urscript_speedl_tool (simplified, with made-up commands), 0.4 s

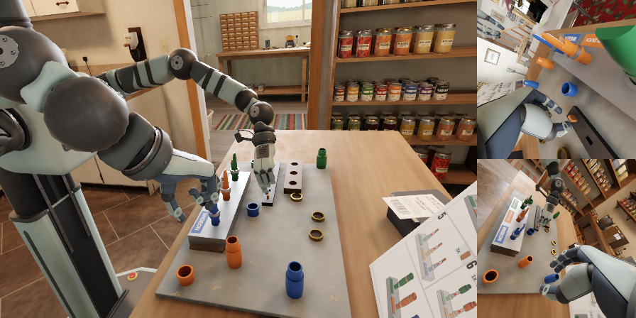R -86 241 321, -1 100 2, 74 0 67, 31, tips 12 18 104, 20 61 105, 5 62 105, -9 34 55. L 48 401 611, 20 98 -4, 22 0 97, 9, tips 13 -24 104, 13 -56 106, 6 -37 62, -8 -34 56. Base. Camera 460, -3 45 89, 100 8 0

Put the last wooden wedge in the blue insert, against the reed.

right: speedl(in_tool([0.000, 0.000, 0.000, 0.00, 0.00, 0.00]), a=5)
right: rq_move(156)
right: set_thumb([0.000, 0.000, 0.000])
right: set_index([0.000, 0.000, 0.000])
right: set_middle([0.000, 0.000, 0.000])
right: set_ring([0.000, 0.000, 0.000])
left: speedl(in_tool([0.008, -0.001, 0.042, 0.02, -0.01, 0.02]), a=5)
left: rq_move(224)
left: set_thumb([0.000, 0.000, 0.000])
left: set_index([0.000, 0.000, 0.000])
left: set_middle([0.000, 0.000, 0.000])
left: set_ring([0.000, 0.000, 0.000])
set_base([0.000, 0.000, 0.000])
